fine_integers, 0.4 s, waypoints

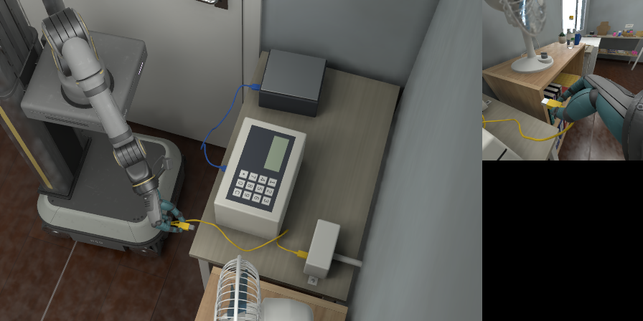R 433 -371 152, 72 -2 -69, -3 -100 0, 5, tips 13 26 104, 13 50 106, 6 38 53. Base. Camera 714 -905 1742, -10 42 -90, 98 22 0
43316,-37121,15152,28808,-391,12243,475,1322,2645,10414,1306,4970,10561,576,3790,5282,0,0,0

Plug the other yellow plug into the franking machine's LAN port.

43171,-28783,8857,28986,-1018,11413,0,1393,3967,10012,1509,3576,10061,574,3800,5287,-17,1,0
